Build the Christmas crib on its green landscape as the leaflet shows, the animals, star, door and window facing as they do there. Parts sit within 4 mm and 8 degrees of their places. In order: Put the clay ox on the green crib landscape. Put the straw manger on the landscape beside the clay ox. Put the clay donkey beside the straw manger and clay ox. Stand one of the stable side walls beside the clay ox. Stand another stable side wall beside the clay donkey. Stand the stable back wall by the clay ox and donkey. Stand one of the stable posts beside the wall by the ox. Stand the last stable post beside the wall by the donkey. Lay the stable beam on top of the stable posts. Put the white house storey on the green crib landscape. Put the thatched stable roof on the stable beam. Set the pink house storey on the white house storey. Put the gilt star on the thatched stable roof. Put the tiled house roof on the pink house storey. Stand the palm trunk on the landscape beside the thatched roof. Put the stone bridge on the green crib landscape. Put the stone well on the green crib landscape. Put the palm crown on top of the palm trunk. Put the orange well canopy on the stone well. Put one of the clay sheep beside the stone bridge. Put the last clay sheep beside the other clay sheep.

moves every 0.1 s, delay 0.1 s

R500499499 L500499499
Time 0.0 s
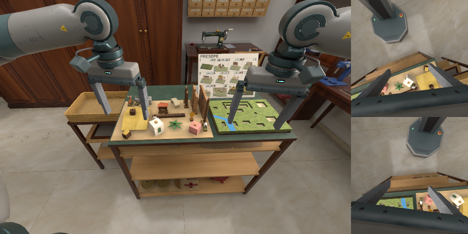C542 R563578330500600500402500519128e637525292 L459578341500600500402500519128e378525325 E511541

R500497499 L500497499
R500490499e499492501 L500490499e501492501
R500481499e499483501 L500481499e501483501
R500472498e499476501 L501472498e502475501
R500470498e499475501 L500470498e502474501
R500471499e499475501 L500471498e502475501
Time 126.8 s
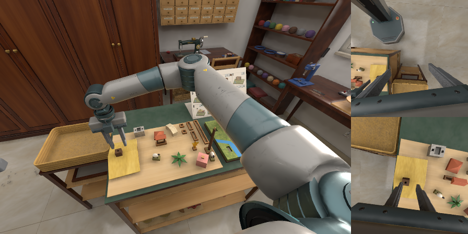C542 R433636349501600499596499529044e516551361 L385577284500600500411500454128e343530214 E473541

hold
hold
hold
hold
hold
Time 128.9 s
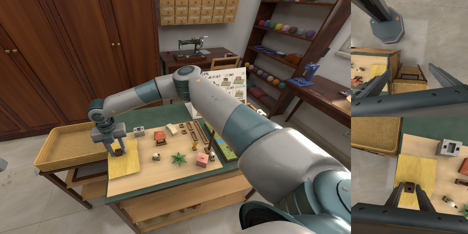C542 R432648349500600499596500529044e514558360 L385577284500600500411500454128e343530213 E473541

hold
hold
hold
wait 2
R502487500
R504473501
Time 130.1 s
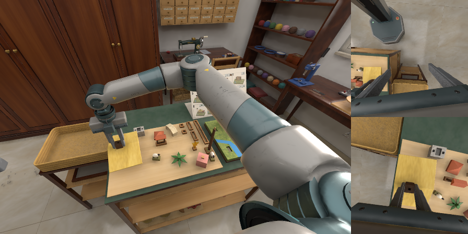C542 R439628351500600500594500534030e524545363 L385577284500600500411500454128e343530214 E473541

R549454514500487500500
R554459515499486499500
R557463516499485499500e554480504
R559468516499484499500
R561471517500484499500
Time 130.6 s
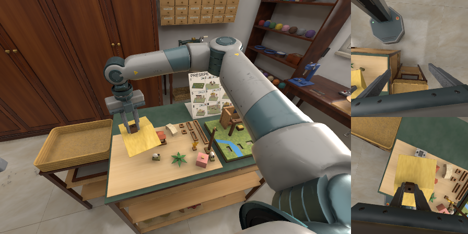C542 R460610357499600500585501553030e548535366 L384577284500600500411500454128e342530213 E473541

R563476518500484499500
R564479519500484499500
R565483518500483500500
R565485518500483500500e560499489
R565488518500483500500
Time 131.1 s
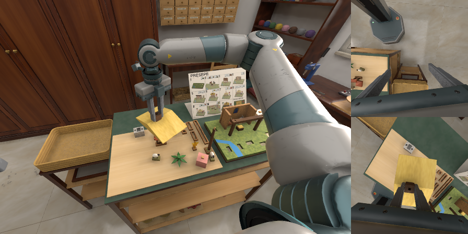C542 R487601366500600500569500572030e575534363 L384577284500600500411500454128e342530213 E473541

R566490518499483499500
R566493519500483499500
R565495519500483499500
R566497519500483499500
R566498518500483499500e549509476
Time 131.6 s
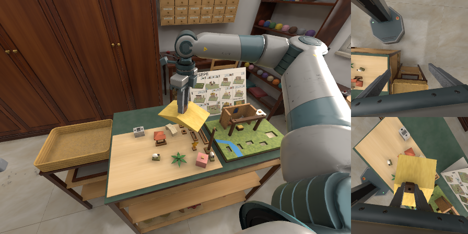C542 R515598374500600499548501588030e600537355 L384577284500600500411500454128e342530213 E473541

R566499518500483499500
R565499518500483499500
R565501518500483499500
R565502519500483500500
R565503519500483500500
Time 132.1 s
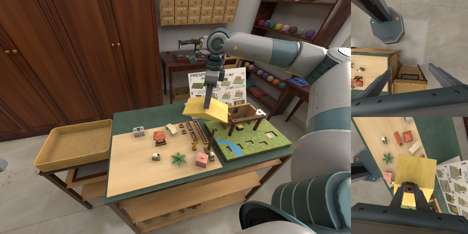C542 R543598383500600499524501597030e620542343 L384577284500600500411500454128e342530213 E473541

R565503519501483500500
R565505518501483499500
R565507517501483499500
R564509518500483499500e521507478
R563511518500483499500e517505481
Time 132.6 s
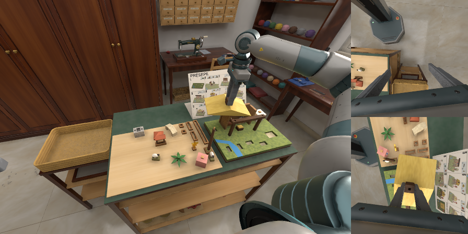C542 R572601392500600499498501600030e632548332 L384577284500600500411500454128e342530213 E473541

R561515518501483499500
R557520516501485499500
R544523511501488499500
R529523507501493499500
R513515503501496499500
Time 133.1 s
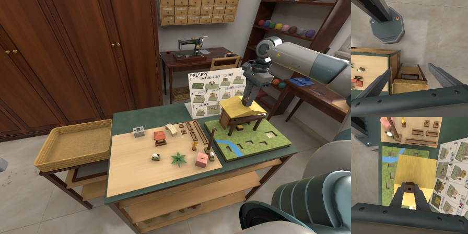C542 R596610399501600499476501597030e638551325 L384577284500600500411500454128e341530213 E473541

hold
R500500499
hold
hold
hold
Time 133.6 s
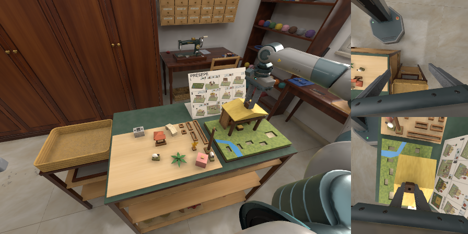C542 R598613400501600500474501596030e638551325 L384577284500600500411500454128e342530213 E473541

hold
R498498499
R497498498
hold
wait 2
R500498499500500501500
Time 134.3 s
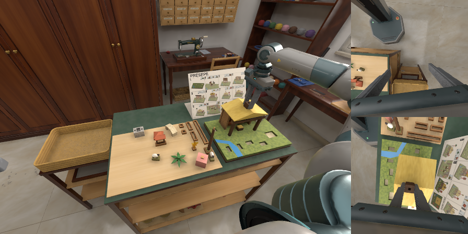C542 R597613399501600500474501596030e638551325 L384577284500600500411500454128e342530214 E473541

hold
R500499499
R500500498
R500501498
R500502498
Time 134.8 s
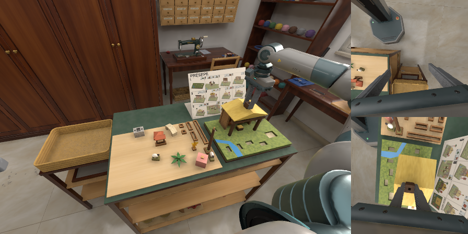C542 R597613399501600500474500596030e638551325 L384577284500600500411500454128e342530214 E473541

R499503499
R499503499
R499503499
R500502498
R500502498
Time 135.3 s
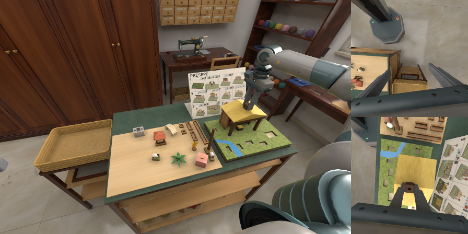C542 R597615399501600500474500596030e638552325 L384577284500600500411500454128e342530213 E473541

hold
hold
hold
R499499499500501501510
R499499499500501501507
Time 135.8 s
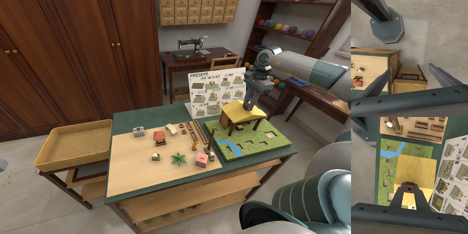C542 R597616399500600500474500597040e638552325 L384577284500600500411500454128e342530214 E473541

hold
hold
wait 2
R500486498
R498473497500499500500
R490462490500495500500
